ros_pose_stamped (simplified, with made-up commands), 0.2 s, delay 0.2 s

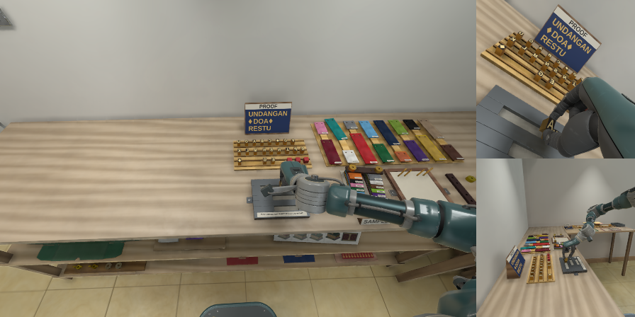R 492 -178 58, 20 1 -98, 98 -3 20, 6, tips 15 31 124, 16 59 125, 6 45 62, -10 42 56, -22 42 51. Base. Camera 128 -8 651, 62 -3 -78, -5 -100 0
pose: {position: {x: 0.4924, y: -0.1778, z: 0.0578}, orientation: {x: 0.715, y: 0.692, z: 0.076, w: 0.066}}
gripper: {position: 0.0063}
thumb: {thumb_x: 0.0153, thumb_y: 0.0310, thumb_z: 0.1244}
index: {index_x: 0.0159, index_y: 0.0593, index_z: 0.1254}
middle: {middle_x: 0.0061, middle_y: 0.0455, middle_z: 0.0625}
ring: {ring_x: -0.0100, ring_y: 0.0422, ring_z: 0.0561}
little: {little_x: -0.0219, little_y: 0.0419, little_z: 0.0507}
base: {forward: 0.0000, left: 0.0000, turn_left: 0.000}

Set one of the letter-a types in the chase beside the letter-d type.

pose: {position: {x: 0.4943, y: -0.1797, z: 0.0496}, orientation: {x: 0.716, y: 0.692, z: 0.070, w: 0.059}}
gripper: {position: 0.0000}
thumb: {thumb_x: 0.0162, thumb_y: 0.0426, thumb_z: 0.1213}
index: {index_x: 0.0170, index_y: 0.0485, index_z: 0.1223}
middle: {middle_x: 0.0061, middle_y: 0.0455, middle_z: 0.0624}
ring: {ring_x: -0.0105, ring_y: 0.0417, ring_z: 0.0567}
little: {little_x: -0.0215, little_y: 0.0419, little_z: 0.0505}
